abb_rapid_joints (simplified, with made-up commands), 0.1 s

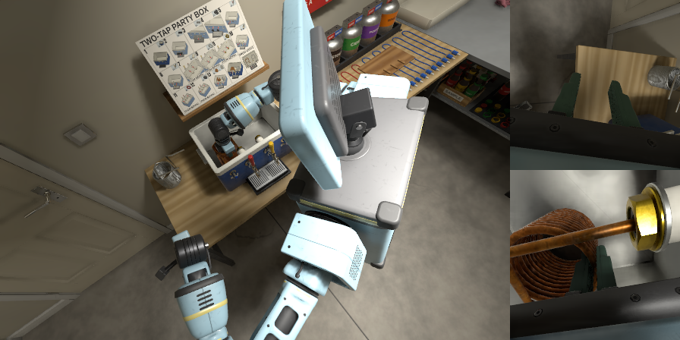R joints 97 12 -101 66 88 -75 -4, 556 -65 116, 4 0 -100, -86 51 -3, 6. L joints 80 86 -56 131 -109 82 101, 412 408 308, 49 9 -87, 74 -57 36, 38. Torso joints 496. Base. Camera 32 360 1079, 33 -35 -87, -89 -43 -16
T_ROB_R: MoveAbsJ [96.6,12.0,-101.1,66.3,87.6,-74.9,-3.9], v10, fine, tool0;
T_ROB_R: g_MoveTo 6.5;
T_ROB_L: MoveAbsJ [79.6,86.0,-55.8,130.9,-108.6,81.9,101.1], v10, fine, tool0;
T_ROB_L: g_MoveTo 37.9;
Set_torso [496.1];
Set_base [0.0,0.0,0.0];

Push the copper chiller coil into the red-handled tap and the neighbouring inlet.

T_ROB_R: MoveAbsJ [96.9,12.0,-101.4,67.7,86.8,-74.9,-2.5], v60, fine, tool0;
T_ROB_R: g_MoveTo 0.0;
T_ROB_L: MoveAbsJ [79.5,86.0,-55.8,130.9,-108.6,81.8,101.1], v10, fine, tool0;
Set_base [-0.2,-0.1,0.0];
